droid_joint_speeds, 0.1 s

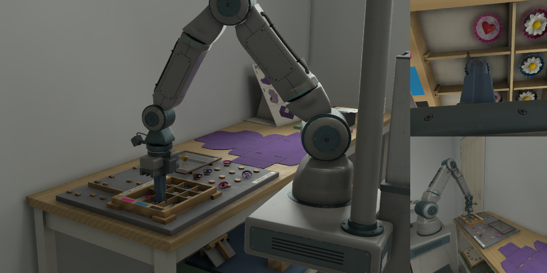R joints -21 31 -9 121 9 29 11, 473 101 842, 0 0 -100, -11 -99 0, 0. Torso joints 498. Base. Camera -314 1274 1374, 47 -85 -25, -87 -48 0

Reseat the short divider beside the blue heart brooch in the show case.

[0.09, -0.04, 0.00, 0.07, 0.00, -0.03, -0.09, 1.00, 0.000, 0.000, 0.000, 0.00]
